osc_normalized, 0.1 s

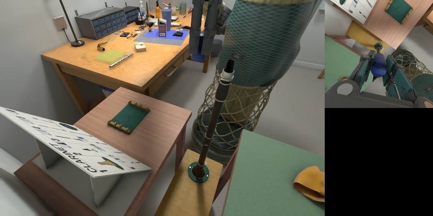R 723 105 1229, 1 0 -100, -82 -57 -1, 29. Base. Camera 1033 312 1369, -47 -54 -69, -73 68 -4

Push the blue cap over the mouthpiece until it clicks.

[-0.086, 0.080, 0.058, 0.000, 0.000, 0.000, 0.99, 0.000, 0.000, 0.000]
